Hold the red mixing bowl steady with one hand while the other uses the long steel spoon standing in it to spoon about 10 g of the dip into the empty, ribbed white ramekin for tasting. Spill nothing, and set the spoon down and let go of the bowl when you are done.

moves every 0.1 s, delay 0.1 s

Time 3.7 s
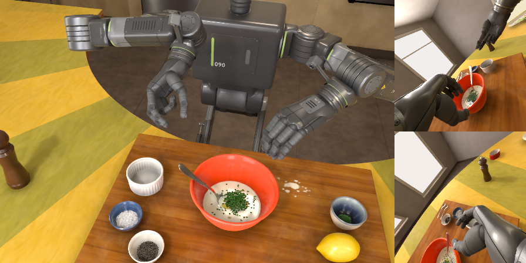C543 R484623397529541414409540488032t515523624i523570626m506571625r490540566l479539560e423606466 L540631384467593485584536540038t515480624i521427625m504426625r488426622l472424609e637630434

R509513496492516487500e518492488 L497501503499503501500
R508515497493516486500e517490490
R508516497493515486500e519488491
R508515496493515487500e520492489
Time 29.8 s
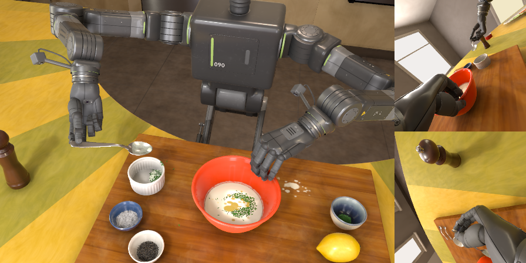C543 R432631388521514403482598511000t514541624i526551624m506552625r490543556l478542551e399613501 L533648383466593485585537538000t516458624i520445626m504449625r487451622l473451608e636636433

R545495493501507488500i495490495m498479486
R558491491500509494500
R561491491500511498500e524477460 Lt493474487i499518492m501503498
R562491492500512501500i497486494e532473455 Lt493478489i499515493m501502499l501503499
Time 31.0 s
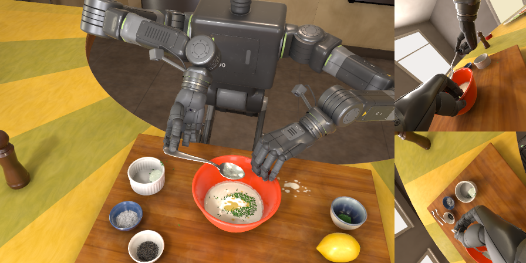C543 R485626379486517402466592521000t515541624i523552625m506552625r490543556l478542551e440591461 L534648383466593485585537538000t516459624i522445626m504449625r487452622l474451609e636636433

R513500498505500520500
R513505498504500520500i497485493 Lt492473486i497517492m500503498
R513511498504500519500 Lt492474487m500503499r501504498
R510518499503500513500i499482491 Lt493471484i497519491m500504498
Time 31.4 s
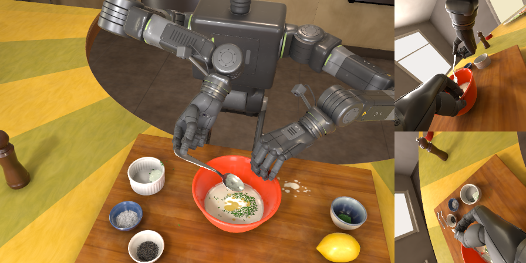C543 R490629377481519404443578526000t515541624i518553624m506551625r490543556l478542551e453589456 L534648383466593485585537538000t517459624i524445626m504449625r488452621l474452608e636636433

R507520500502500507500i500479489 Lt492476488i496514494m500502499r500502499
R502516501501500503500 Lt491474487m500501499
R501511501i498483491 Li495511495m500499500
R500505501i497489495 Li499515493m500502499r501503499
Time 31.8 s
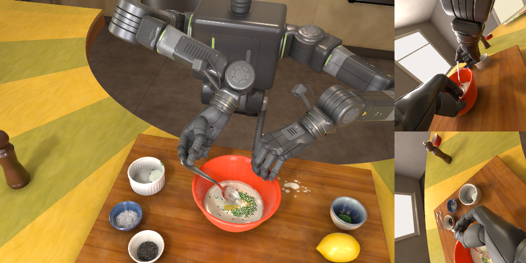C543 R492635377480519404438573528000t516540624i524551624m506551625r490543556l478542551e457591453 L533648383466593485585537538000t515459624i520445625m504449625r487452621l473452608e636636433

R500501501500500500500 L500499501t494476489
Lt494477489i499515493r501502499
Li498515494
Ri497487494m498480487
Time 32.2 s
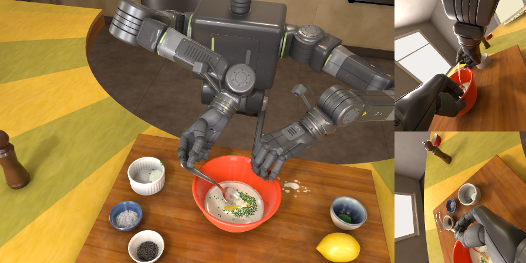C543 R492636377479519404438573528000t516540624i524552625m506552625r490543556l478542551e457592453 L534648383466593485585537538000t515460624i522445625m504449625r488452621l474452608e636636433

hold
hold
Ri496490495
hold
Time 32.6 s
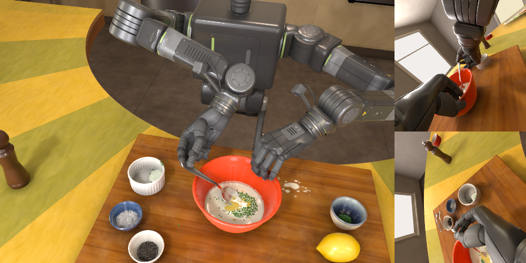C543 R492636377479519404438573528000t515540624i525552624m506552625r490543556l478542551e457592453 L533648383466593485585537538000t515460624i521445626m504449625r488452621l474452608e636636433

hold
Rt503537479i496487494m499481487
hold
Ri497485493
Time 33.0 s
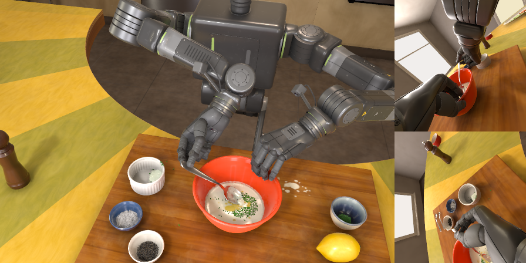C543 R492636377479519404438573528000t515541624i522553625m505552625r490543556l478542551e457592453 L533648383466593485585537538000t515460624i521445626m504449625r488452621l474452608e636636433

hold
Li499515493r500501500
Ri495492496m499481488
Ri495493497
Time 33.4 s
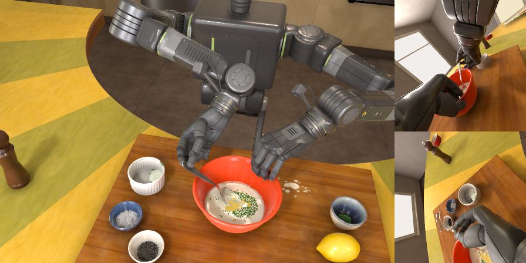C543 R492636377480519404438573528000t514541624i526551624m506553625r490543556l478542551e457592453 L534648383466593485585537538000t515460624i521445625m504449625r488452622l474452608e636636433

Ri495491496m499480487
Rt504536480i496487494
hold
hold
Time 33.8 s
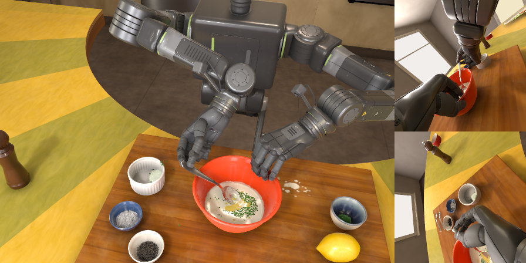C543 R492636377479519404438573528000t514541624i526552624m506552625r490543556l478542551e457592453 L533648383466593485585537538000t515460624i521445625m504449625r488452622l474452608e636636433

Ri495489495
hold
hold
Ri495487494
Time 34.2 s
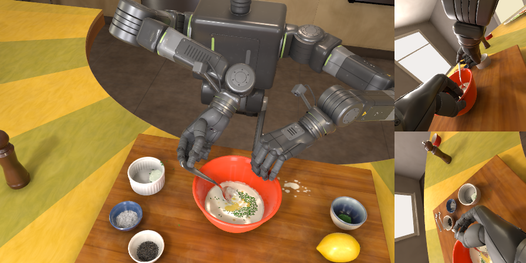C543 R492636377479519404438573528000t514541624i525553625m506552625r490543556l478542551e457592453 L533648383466593485585537538000t515460624i521445625m504449625r488452622l474452608e636636433

hold
Rt505536480i496485493
Ri498483492
Ri498481491
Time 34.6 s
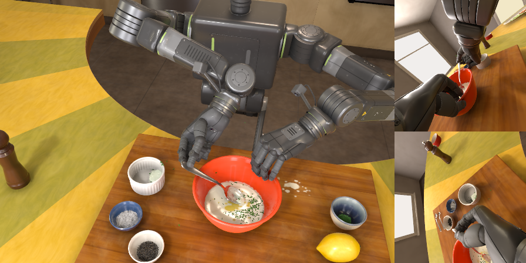C543 R492636377479519404438573528000t514541624i519553624m505552625r490543556l478542551e457592453 L533648383466593485585537538000t515460624i521445625m504449625r488452622l474452608e636636433

Ri500479490m499481488
hold
Rt503537479i497485492
hold
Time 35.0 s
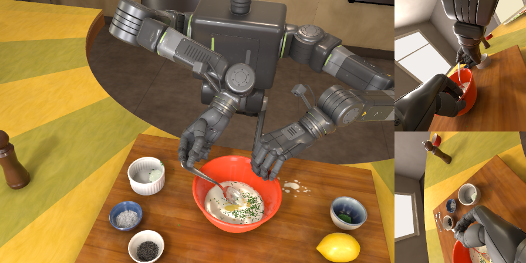C543 R492636377479519404438573528000t515541624i521553625m506552625r490543556l478542551e457592453 L533648383466593485585537538000t515460624i521445625m504449625r488452622l474452608e636636433

Ri498482491
Rt503536480i500479489
Ri499481490
Rt502537479i497487494
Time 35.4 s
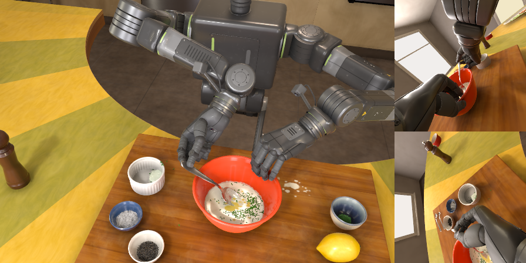C543 R492636377480519404438573528000t515541624i524552624m506552625r490543556l478542551e457592453 L533648383466593485585537538000t515460624i521445625m504449625r488452622l474452608e636636433

hold
hold
Ri496488494m498480487
hold
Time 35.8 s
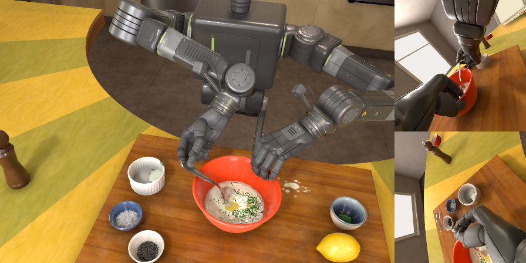C543 R492636377479519404438573528000t515541624i524552624m506552625r490543556l478542551e457592453 L533648383466593485585537538000t515460624i521445625m504449625r488452622l474452608e636636433

hold
Ri497486493m498480487
hold
hold
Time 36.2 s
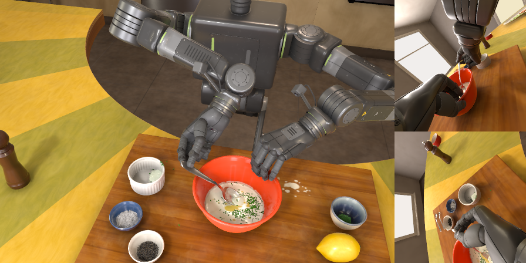C543 R492636377479519404438573528000t515541624i523552624m506552625r490543556l478542551e457592453 L533648383466593485585537538000t515460624i521445625m504449625r488452622l474452608e636636433

hold
hold
hold
hold
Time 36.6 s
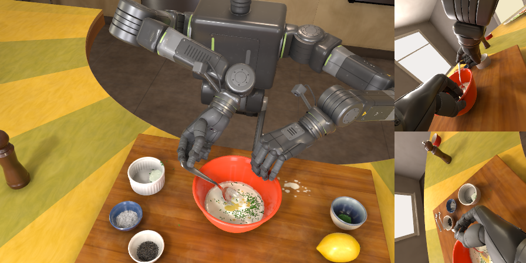C543 R492636377479519404438573528000t515541624i523552624m506552625r490543556l478542551e457592453 L533648383466593485585537538000t515460624i521445625m504449625r488452622l474452608e636636433

hold
hold
hold
hold
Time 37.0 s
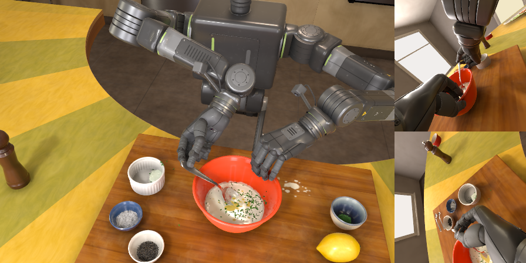C543 R492636377479519404438573528000t515541624i523552624m506552625r490543556l478542551e457592453 L533648383466593485585537538000t515460624i521445625m504449625r488452622l474452608e636636433

hold
hold
hold
hold
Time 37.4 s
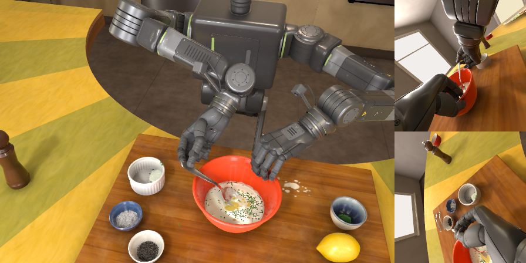C543 R492636377479519404438573528000t515541624i523552624m506552625r490543556l478542551e457592453 L533648383466593485585537538000t515460624i521445625m504449625r488452622l474452608e636636433

hold
hold
hold
hold
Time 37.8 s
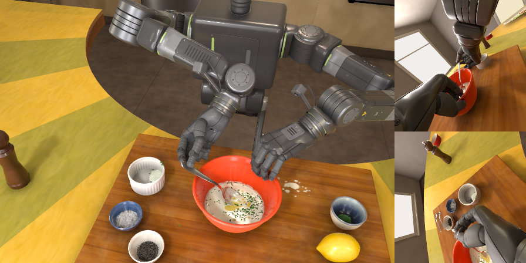C543 R492636377479519404438573528000t515541624i523552624m506552625r490543556l478542551e457592453 L533648383466593485585537538000t515460624i521445625m504449625r488452622l474452608e636636433

hold
hold
hold
Ri497487494m499480488
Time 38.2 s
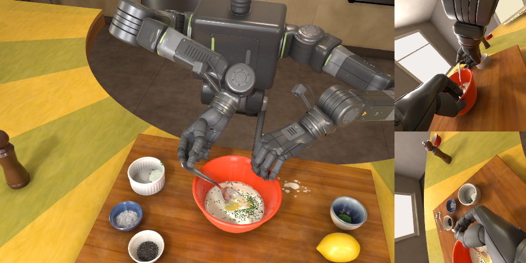C543 R492636377479519404438573528000t515541624i523552624m506552625r490543556l478542551e457592453 L533648383466593485585537538000t515460624i521445625m504449625r488452622l474452608e636636433

hold
hold
hold
R500500501498500501500
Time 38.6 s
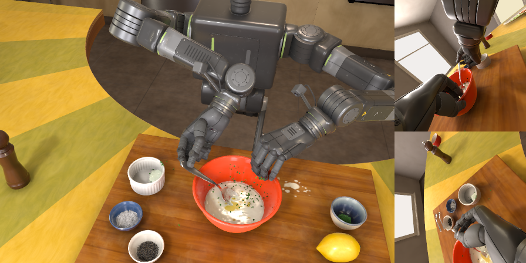C543 R492636377479519404438573528000t515541624i524552624m505552625r490543556l478542551e457592453 L533648383466593485585537538000t515460624i521445625m504449625r488452622l474452608e636636433

R500501501497500503500 Lt503472487i499516494m501506497r500503498l499499501
R500502501495499505500
R500503501494498506500
R502506501494498503500
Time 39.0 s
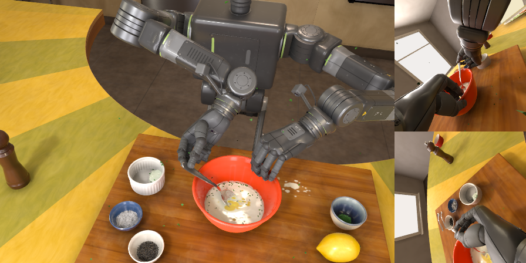C543 R493637376480513403433571523000t515541624i524552624m505552625r490543556l478542551e459592453 L534648383466593485585537538000t518459624i523445626m505449625r487452621l473451609e636636433

R503509501494499498500
R502507501495499492500e496504499
R499504501496499488500e488504501
R496500501497499484500e483501504
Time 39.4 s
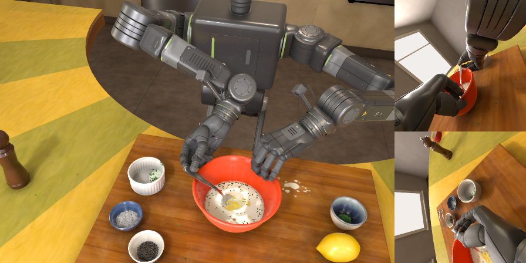C543 R494639376482508402438577517000t514541624i524552624m505553625r490543556l478542551e457593452 L534648383466593485585538538000t518459624i523445626m505449625r487452621l473451609e636636433

R494499502498499483500e478503505 Lt501470484i497518491m500507496
R492499503497499482500 Lt500473487i497516493m500505497
R491500504497499483500 Lt500470484i496518491m500506496
R490501504496499482500 Lt500471485i496517492
